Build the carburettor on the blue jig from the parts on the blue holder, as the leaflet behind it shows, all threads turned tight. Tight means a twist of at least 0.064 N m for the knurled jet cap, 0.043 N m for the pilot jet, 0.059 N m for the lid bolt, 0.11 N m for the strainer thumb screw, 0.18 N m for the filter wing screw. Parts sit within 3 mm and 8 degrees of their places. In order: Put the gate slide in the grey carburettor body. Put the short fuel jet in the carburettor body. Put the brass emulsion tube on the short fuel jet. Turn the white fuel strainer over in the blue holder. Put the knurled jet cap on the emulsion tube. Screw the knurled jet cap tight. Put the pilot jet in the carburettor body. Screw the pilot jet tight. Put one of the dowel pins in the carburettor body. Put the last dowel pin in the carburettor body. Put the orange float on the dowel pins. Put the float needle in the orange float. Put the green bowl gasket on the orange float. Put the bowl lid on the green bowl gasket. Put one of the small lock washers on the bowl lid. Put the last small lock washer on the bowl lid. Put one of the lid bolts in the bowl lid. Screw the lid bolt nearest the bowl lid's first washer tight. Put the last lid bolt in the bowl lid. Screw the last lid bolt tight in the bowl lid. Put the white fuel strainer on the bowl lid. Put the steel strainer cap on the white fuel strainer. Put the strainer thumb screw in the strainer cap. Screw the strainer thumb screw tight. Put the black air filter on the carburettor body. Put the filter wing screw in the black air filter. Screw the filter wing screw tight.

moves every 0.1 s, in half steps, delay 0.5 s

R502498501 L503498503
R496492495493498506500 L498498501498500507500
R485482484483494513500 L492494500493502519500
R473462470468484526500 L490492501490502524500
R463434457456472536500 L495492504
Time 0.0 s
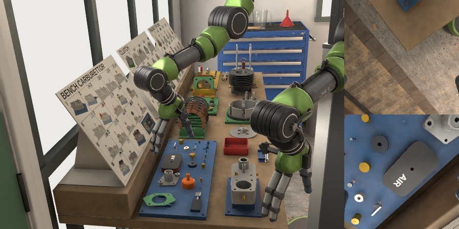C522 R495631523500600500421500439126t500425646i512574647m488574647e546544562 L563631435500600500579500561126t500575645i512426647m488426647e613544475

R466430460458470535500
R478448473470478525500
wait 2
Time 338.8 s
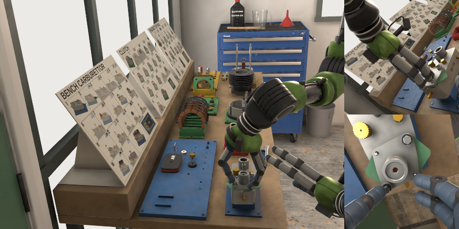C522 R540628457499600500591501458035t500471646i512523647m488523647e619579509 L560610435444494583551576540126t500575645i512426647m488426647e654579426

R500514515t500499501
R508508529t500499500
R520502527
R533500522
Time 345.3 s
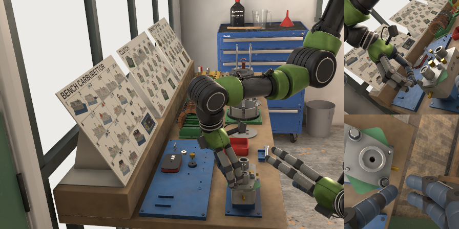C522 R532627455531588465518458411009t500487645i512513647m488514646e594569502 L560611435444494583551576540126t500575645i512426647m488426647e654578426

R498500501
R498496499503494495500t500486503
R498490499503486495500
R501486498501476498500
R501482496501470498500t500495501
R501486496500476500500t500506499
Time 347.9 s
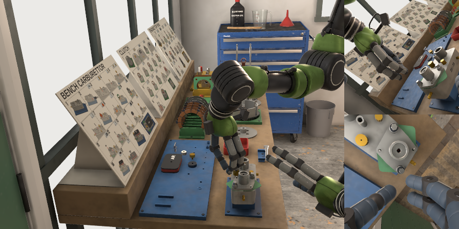C522 R530618459513599492556486418012t500485645i512514647m488514646e602572500 L560610435444494583551576540126t500575645i512426647m488426647e654579426

hold
hold
hold
hold
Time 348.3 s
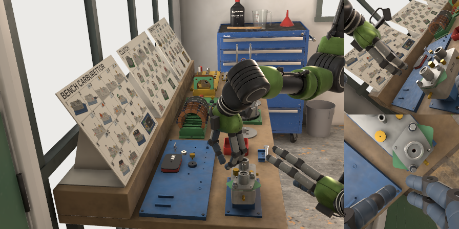C522 R529617462501600500564499423012t500485645i512514647m488514646e607574502 L560610435444494583551576540126t500575645i512426647m488426647e654579426

R503500503
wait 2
Rt500497501i500503501m500503501
Rt500483505i500518505m500518505
Rt500462505i500539505m500539505
Rt500448500i500546501m500546501
Rt500458497i500544496m500544496
Rt500472494i500529494m500529494
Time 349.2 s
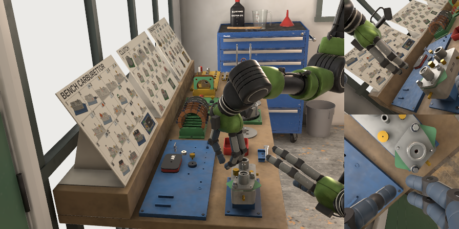C522 R529617462500600500564500423012t500485645i512514647m488514646e607574502 L560610435444494583551576540126t500575645i512426647m488426647e654579426

hold
Rt500495498m500506498
hold
R499500513t500509500i500492500m500492500
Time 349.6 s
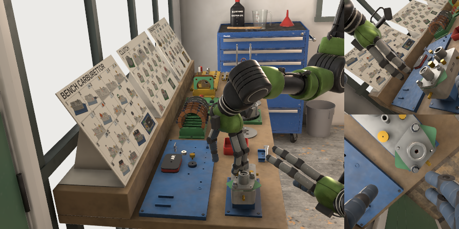C522 R529617462500600500564500423076t500452651i512545652m488545652e607574502 L560610435444494583551576540126t500575645i512426647m488426647e654579426

R495504533500498500500t500512500i500488500m500488500
R487510562500496500500t500512500i500488500m500489500
R481520591500494500500t500511499i500489499m500490499
R476528613500492500500t500505500i500499500m500498500
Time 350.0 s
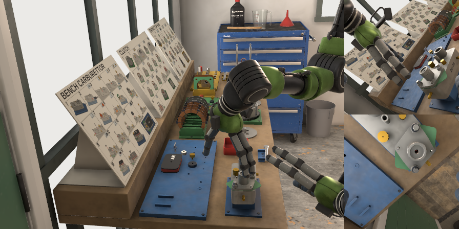C522 R529617462500600500564500423126t500425645i512573647m488574647e607574502 L560610435444494583551576540126t500575645i512426647m488426647e654579426

R475534624500490500500t500508501i500495501m500494501
R476538626501490502500t500503500i500497500m500497500
R476540626501488502500t500504500
R474540626501488502500i500497499m500497499
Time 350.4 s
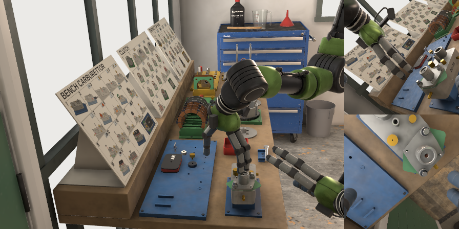C522 R528618467500600500565500424107t500437646i512561647m488562647e608575504 L560610435444494583551576540126t500575645i512426647m488426647e654579426

R474540626500488500500t500505500i500497500m500497500
R474542626501490502500t500515500i500489501m500489501
R475544624501490502500t500499500i500499500m500499500
R475544624501490502500
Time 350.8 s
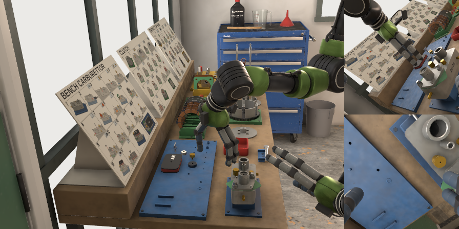C522 R524623486500600500569500427094t500445646i512556647m488556647e611577512 L560610435444494583551576540126t500575645i512426647m488426647e654579426

R475546624501490502500
R478544612
R482540590
R489528562
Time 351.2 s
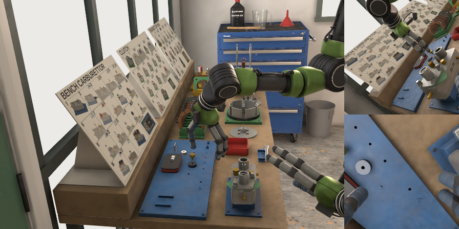C522 R519630505501600500573499432079t500453646i512550647m488550647e614579518 L560610435444494583551576540126t500575645i512426647m488426647e654579426

R495516535
R498506515
hold
hold
